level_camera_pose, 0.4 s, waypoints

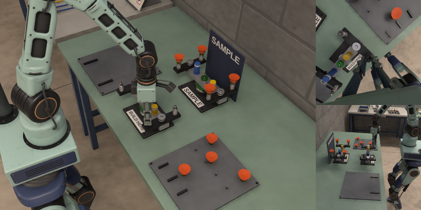R -40 948 863, 0 100 0, 0 0 -100, 18. Base. Camera 1935, 0 72 70, 100 0 0
R490737466500600500500500400018 B500500500

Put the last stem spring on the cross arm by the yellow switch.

R490739466500600500500500400015
